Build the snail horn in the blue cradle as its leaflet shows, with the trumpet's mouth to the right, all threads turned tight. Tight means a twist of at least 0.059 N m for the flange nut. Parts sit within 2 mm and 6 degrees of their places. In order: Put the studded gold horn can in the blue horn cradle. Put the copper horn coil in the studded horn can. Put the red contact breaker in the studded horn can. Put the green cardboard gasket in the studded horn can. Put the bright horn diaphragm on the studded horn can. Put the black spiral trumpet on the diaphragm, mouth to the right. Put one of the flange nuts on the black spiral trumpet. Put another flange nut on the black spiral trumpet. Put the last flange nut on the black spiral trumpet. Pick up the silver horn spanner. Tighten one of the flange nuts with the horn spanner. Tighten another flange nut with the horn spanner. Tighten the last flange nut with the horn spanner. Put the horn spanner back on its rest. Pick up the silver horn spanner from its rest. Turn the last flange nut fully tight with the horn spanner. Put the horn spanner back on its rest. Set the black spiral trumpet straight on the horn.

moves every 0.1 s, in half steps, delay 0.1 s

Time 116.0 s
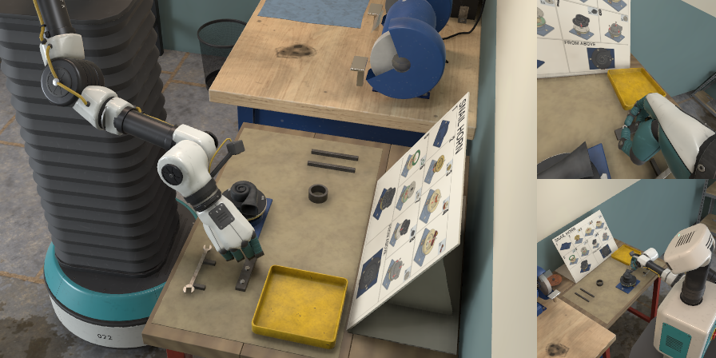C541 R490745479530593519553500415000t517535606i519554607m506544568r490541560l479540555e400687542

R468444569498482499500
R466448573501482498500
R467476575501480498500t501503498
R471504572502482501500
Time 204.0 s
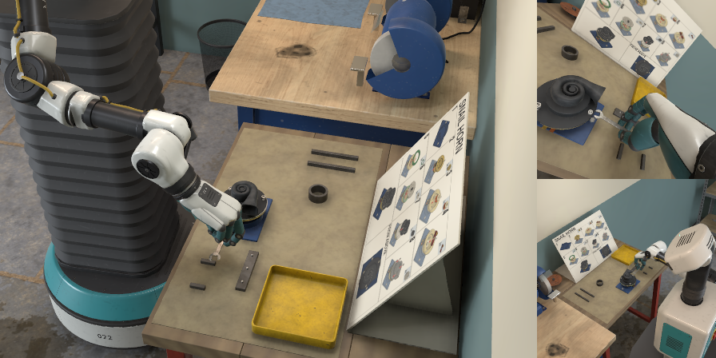C541 R477737482503600504595498470003t514536624i524554626m506555625r490543556l478542551e387681532

hold
R499498504
hold
hold
R499496502
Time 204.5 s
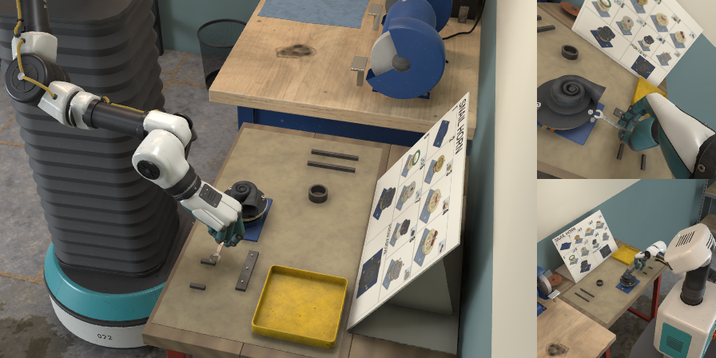C541 R477738482503600504596499470003t514536624i524554626m506555625r490543556l478542551e387681532

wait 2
R499496504498502499500
R499498508
R499500513500502500500
R500500515
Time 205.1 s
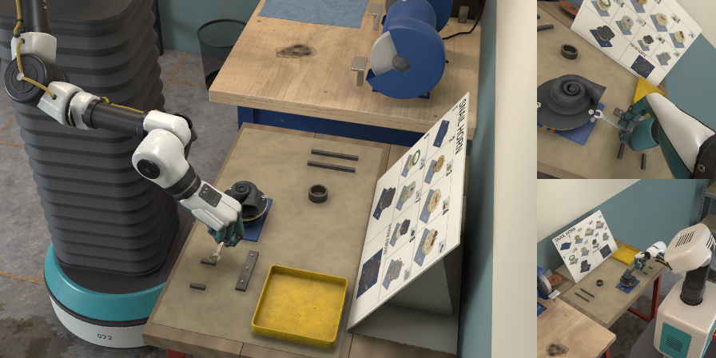C541 R477738482503600504595498470003t514536624i524554626m506555625r490543556l478542551e387681532

R500500515
R497500518500506500500
R486498518500528500500
R475496520500552500500
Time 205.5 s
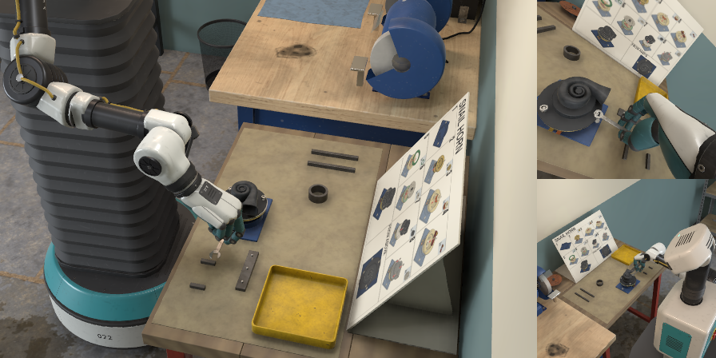C541 R476739485503600504593499463003t514536624i524554626m506555625r490543556l478542551e384683534

R466496521500568500500
R463496528500580500500t502510497
R465496533500586500500
R470498542500596500500
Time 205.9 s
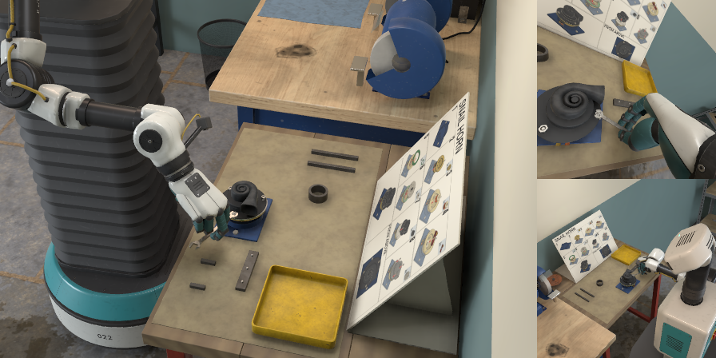C541 R470739488504600503571499429003t514536624i524554626m506554625r490543556l478542551e378687537

R473498550499604502500
R481498557499610502500
R491498561499612502500
R503498562501610503500
